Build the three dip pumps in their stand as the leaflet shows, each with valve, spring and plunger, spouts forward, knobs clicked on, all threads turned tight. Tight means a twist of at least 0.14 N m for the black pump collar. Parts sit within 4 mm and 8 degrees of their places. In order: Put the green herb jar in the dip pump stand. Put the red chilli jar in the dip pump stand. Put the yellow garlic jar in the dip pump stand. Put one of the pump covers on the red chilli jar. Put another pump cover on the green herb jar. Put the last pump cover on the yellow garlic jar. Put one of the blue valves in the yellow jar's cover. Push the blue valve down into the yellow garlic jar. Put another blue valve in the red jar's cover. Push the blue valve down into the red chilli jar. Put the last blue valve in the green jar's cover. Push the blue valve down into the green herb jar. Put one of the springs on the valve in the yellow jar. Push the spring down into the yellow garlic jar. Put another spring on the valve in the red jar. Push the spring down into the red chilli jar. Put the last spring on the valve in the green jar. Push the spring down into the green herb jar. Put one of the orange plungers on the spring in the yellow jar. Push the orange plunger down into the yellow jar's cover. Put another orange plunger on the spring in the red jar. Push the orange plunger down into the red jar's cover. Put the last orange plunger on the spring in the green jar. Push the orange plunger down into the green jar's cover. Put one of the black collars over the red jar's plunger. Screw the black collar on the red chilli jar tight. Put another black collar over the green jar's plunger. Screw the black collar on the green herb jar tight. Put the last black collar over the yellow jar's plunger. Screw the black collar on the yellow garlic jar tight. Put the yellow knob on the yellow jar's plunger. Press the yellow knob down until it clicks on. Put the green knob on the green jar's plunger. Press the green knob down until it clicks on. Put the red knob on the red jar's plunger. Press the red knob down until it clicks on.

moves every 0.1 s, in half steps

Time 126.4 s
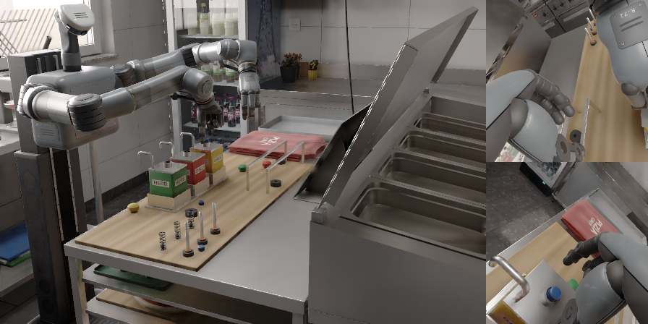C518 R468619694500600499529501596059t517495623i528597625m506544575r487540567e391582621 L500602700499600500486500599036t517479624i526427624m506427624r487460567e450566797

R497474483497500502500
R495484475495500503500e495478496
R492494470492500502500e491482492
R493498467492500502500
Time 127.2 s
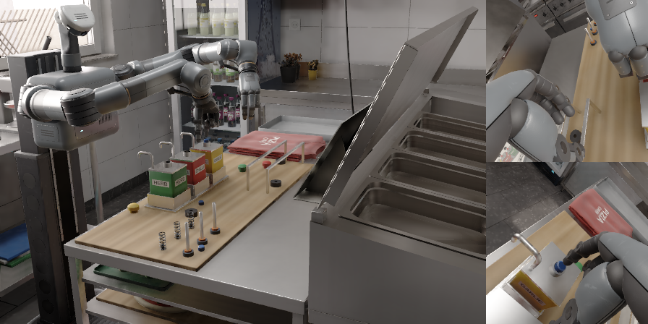C518 R466616682497599489529511595059t517495623i528597625m506544575r487540567e388577618 L500602700499600500486500599036t517479624i526427624m506427624r487460567e450566797

R498500497498500501500
R500500500
hold
hold
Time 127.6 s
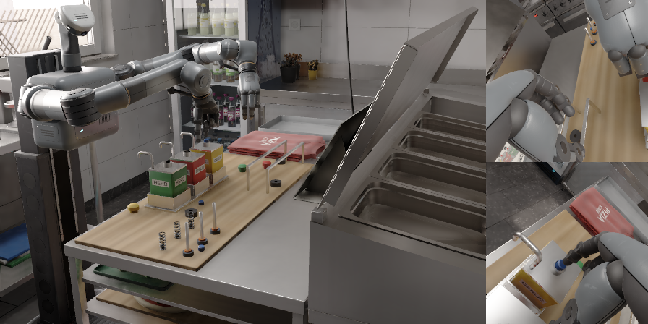C518 R466616681496599489529512595059t517495623i528597625m506544575r487540567e388577618 L500602700499600500486500599036t517479624i526427624m506427624r487460567e450566797

R500506500
R500512500
R499514498
R499514498
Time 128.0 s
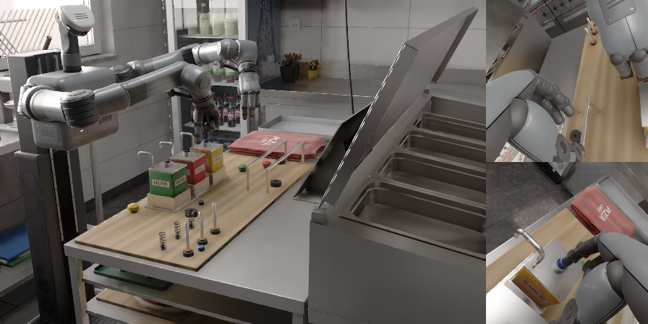C518 R466618681497599489529512595059t517495623i528598625m506544575r487540567e388578618 L500602700499600500486500599036t517479624i526427624m506427624r487460567e450566797

R498514497
R500518496
R499522494
R500524493
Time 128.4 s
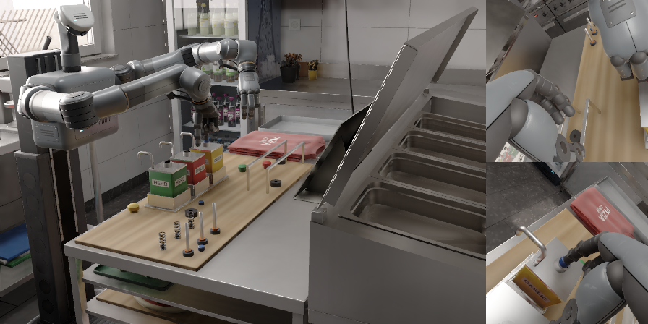C518 R465619681497600491529510595061t517495623i529601624m506544575r487540567e387579617 L500601700500600500486500599036t517479624i526427624m506427624r487460567e450566797

Ri500496500
Ri499495501
Ri499494501
R500514496i499493501
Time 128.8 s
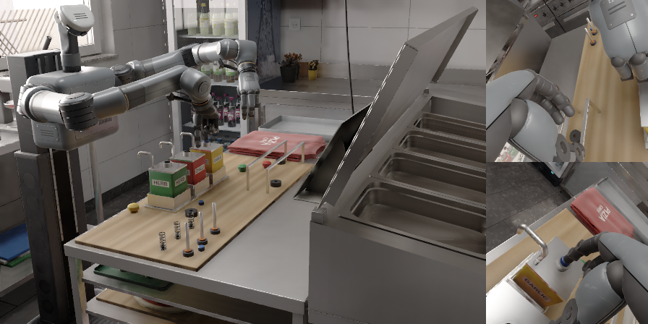C518 R465620681497600491529509595061t517495624i529601624m506544575r487540567e387580617 L500601700499600500486500599036t517479624i526427624m506427624r487460567e450566797

Ri499493501
R500518496i499492502
R500524496
R500526496i499491502
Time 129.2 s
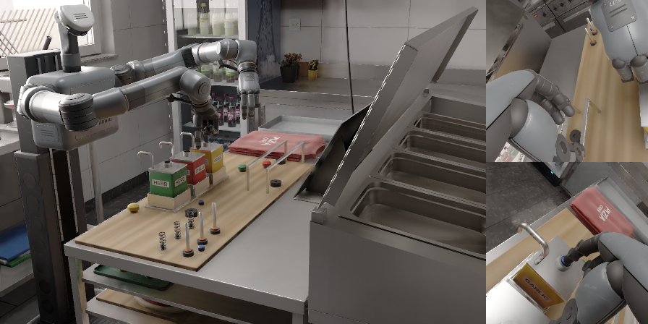C518 R465621681497600491529509595060t517495624i528600624m506544575r487540567e387580616 L500601700500600500486500599036t517479624i526427624m506427624r487460567e450566797

R500526496i499491502
R500526496i499491502
R500526496i499491502
R501526497i499491502
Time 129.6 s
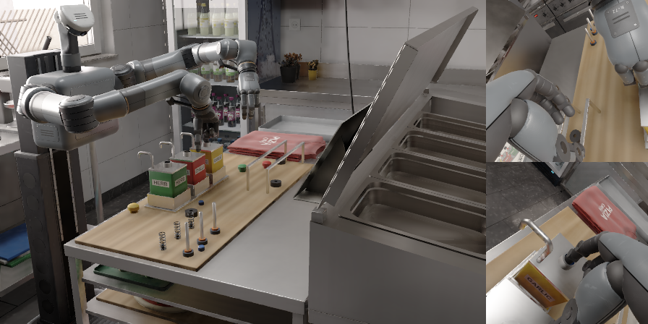C518 R465624681497600491529509595060t517495624i528599625m506544575r487540567e387582616 L500601700500600500486500599036t517479624i526427624m506427624r487460567e450566797

R502526496i499490502
R501526495
R500524493
R500520493
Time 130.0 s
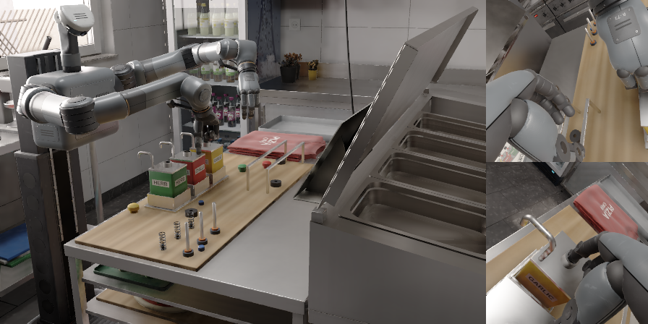C518 R465626682497600491528509595059t517495624i528598625m506544575r487540567e387583617 L500601700500600500486500599036t517479624i526427624m506427624r487460567e450566797

hold
Ri499491501
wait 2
R501504497
R500492500e505484504
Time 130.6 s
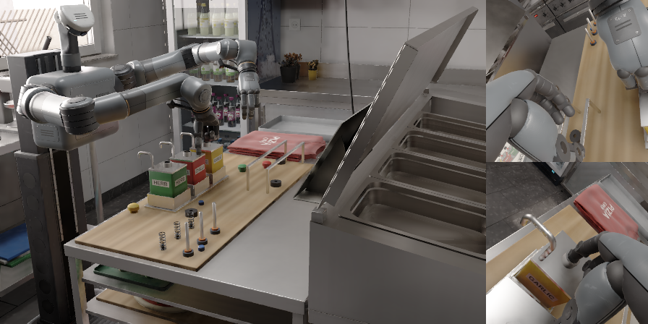C518 R465626682497600491528510595058t517495623i528596625m506544575r487540567e387583617 L500601700499600500486500599036t517479624i526427624m506427624r487460567e450566797

R501478502e508478507
R500468500i500496500e502478503
R500466500i500499500
R500470500i500501500
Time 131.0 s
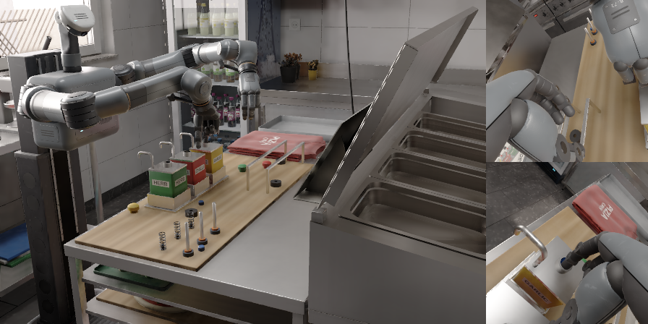C518 R466620682497599489529512595055t517495623i527590626m506544575r487540567e388579617 L500602700499600500486500599036t517479624i526427624m506427624r487460567e450566797

R500482500i500504500
Ri501506499
Ri500505499
Ri500504499
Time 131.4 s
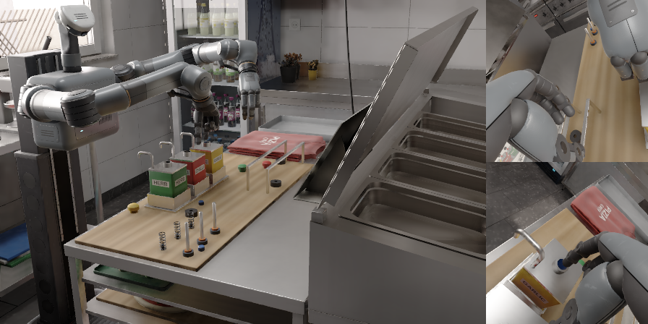C518 R466618682496599489529512595058t517495623i528595625m506544575r487540567e388578618 L500601700499600500486500599036t517479624i526427624m506427624r487460567e450566797

R499502498t500503500i500498500 Le499492503
R499504482t500508500i499492498
R499506459502500499500t500511495i499488492
R499508429503500498500t500512490i499488488
